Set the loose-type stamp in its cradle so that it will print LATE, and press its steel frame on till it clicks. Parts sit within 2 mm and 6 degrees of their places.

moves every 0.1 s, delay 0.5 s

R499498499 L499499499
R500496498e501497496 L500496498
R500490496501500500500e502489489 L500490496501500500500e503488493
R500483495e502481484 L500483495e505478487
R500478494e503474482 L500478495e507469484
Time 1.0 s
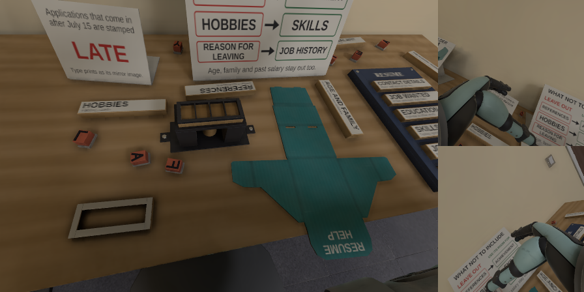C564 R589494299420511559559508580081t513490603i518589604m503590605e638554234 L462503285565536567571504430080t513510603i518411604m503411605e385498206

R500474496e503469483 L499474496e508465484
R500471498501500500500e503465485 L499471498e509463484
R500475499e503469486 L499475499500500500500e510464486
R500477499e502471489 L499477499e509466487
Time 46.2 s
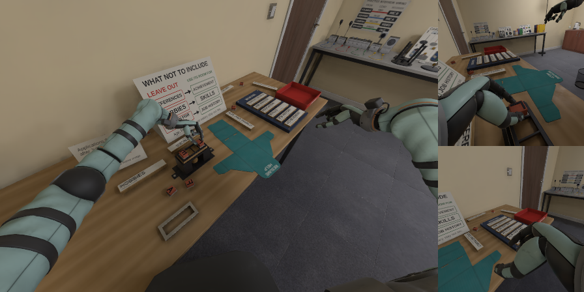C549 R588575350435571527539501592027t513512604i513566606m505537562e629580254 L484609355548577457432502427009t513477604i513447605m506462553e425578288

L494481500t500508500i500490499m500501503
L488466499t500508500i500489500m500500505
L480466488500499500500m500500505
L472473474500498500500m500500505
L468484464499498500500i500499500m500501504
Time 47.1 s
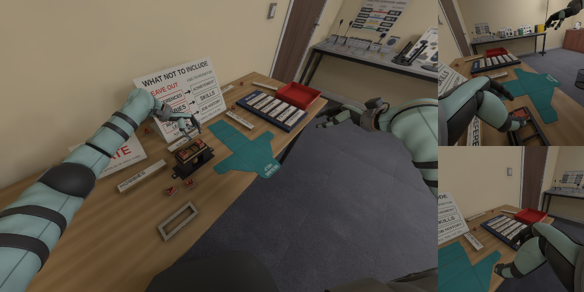C549 R588575350435571527539501592027t513512604i513566606m505537562e629580254 L477597352547578458433501426026t513487604i513434606m506463558e413576284

L474528465498499500500
L480536471
L487541476499499500500
L494537483
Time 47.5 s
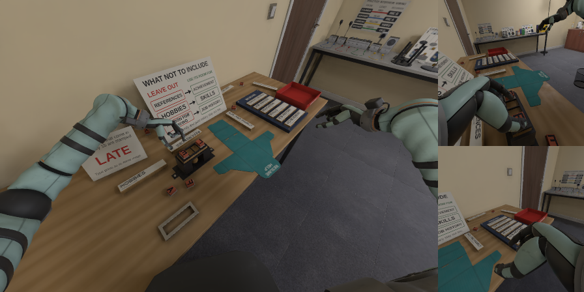C549 R588575350435571527539501592027t513512604i513566606m505537562e630580254 L464595335548578460435501424027t513488604i513434606m506463562e395581269

L499530489
L501517494
L501505498
hold
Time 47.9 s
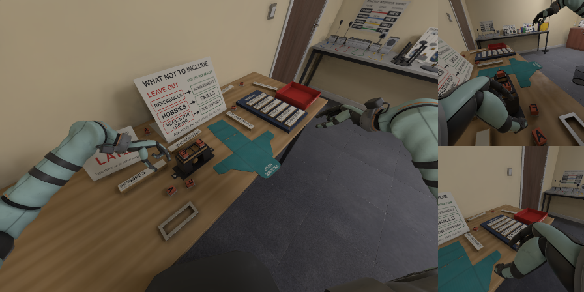C549 R588575350435571527539501592027t513512604i513566606m505537562e630580255 L454609321549578460437500422027t513488604i513434606m506463562e389590254

hold
L507509494499500499500t500497500i500503500
L514519489t500495500i500505500
L513518489500500499500t500495500i500506500
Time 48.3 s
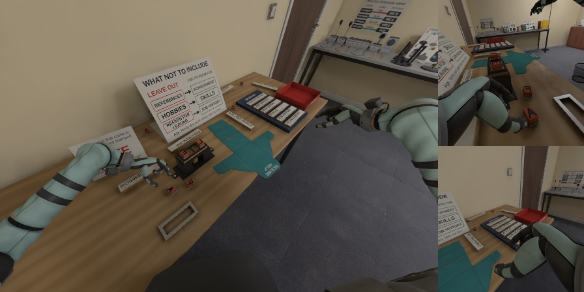C549 R588575350435571527539501592027t513512604i513566606m505537562e630580255 L453620317549577460437500422027t513488604i513434606m506463562e390594250

L508512492t500496500i500506500
L505507494t500496500i500506500
L503504496t500496500i500506500
Lt500496500i500506500
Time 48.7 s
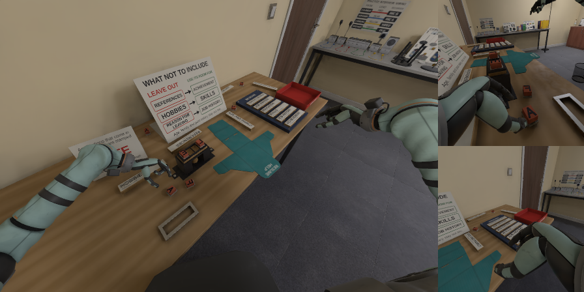C549 R588575350435571527539501592027t513512604i513566606m505537562e630580254 L456623316550576459437499422025t513487604i513435606m506463562e391597249

Lt500498500i500504499
L500499499t500493499i501508498m500500499
Lt501488497i502512496m500500497
Lt501486497i502513496
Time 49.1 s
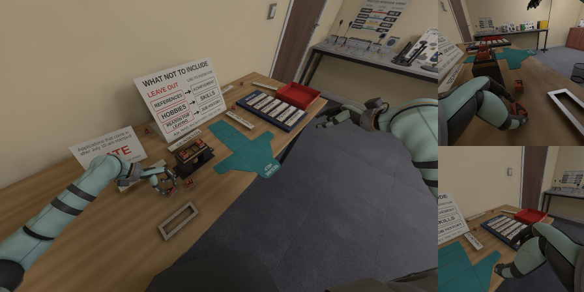C549 R588575350435571527539501592027t513512604i513566606m505537562e630580255 L459629313550576459437500422016t513482604i513442606m506463562e393599247

Lt501485496i502514496m500500497
L500490499500499500500m500500497
L500473500500497500500
L501462501500493501500m500500497
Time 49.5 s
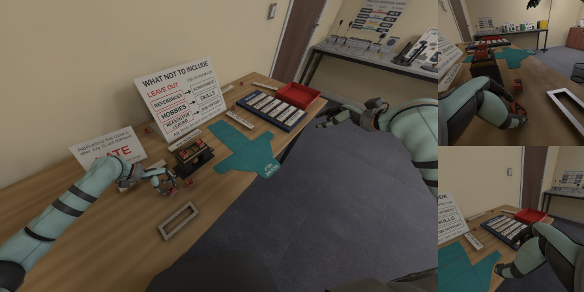C549 R588575350435571527539501592027t513512604i513566606m505537562e630580255 L460629313550576459437500422014t513481605i513445605m506463560e393600247

L502460503500487502500e489487501
L503465506500483502500
L505472509500482502500m500500498
L506476512500482502500
L508480514500482502500
